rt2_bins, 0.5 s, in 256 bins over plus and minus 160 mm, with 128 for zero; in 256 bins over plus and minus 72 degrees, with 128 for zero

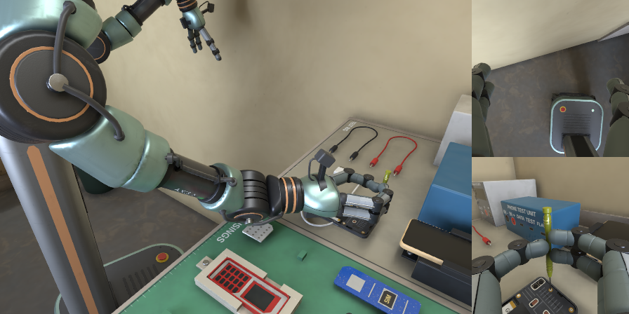R 369 -512 80, 89 -46 -1, -46 -89 1, 0, tips 0 -10 130, 12 6 131, -12 6 131. L 439 242 161, 37 0 -93, 0 -100 0, 126, tips 0 75 145, 12 -74 147, -12 -74 147. Base. Camera -73 -733 398, 47 72 -51, 84 -54 0

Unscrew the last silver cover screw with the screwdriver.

0 129 130 128 128 128 170 255 128 128 128 128 128 128 128 128 128 128 128 128 128 128 128 0 128 128 128 128 128 128 128 128 128 128 128 128
